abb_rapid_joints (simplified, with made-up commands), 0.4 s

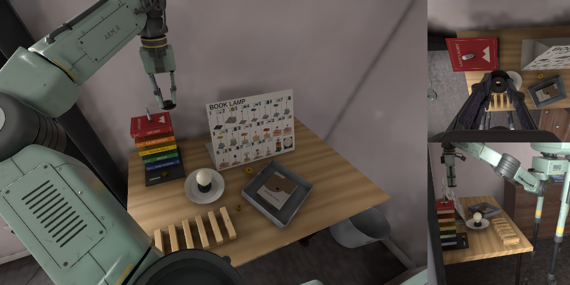R joints -41 115 73 82 -114 -109 -45, 738 -47 351, 0 -1 -100, -6 -100 1, 28. Torso joints 609. Base. Head -20 44. Camera 233 -27 622, 68 -24 -70, -33 -94 0
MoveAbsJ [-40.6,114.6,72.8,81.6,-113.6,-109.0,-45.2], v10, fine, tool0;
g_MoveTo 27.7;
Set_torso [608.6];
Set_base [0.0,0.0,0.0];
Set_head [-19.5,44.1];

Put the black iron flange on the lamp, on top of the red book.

MoveAbsJ [-41.0,113.9,76.0,70.5,-109.0,-110.2,-35.4], v300, fine, tool0;
g_MoveTo 22.2;
Set_base [-0.2,-0.1,0.0];
Set_head [-19.5,44.0];
